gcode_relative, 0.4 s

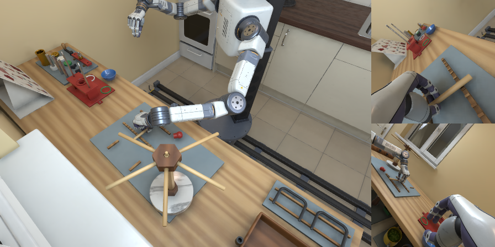R 586 -151 209, 28 41 -87, 41 76 50, 20, tips 15 29 124, 24 64 126, 6 64 125, -10 40 66, -21 39 60. L 640 403 39, 13 -2 -99, -53 84 -9, 8, tips 15 -35 124, 24 -57 126, 6 -58 125, -10 -42 57, -22 -42 52. Base. Camera 613 1040 850, -16 -60 -78, -97 25 0

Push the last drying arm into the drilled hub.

T1 G91 G1 X0.0 Y0.0 Z0.0 A0.0 B0.0 C0.0 S20.2
T2 G91 G1 X-13.1 Y17.8 Z52.2 A-3.7 B-5.0 C6.5 S0.0
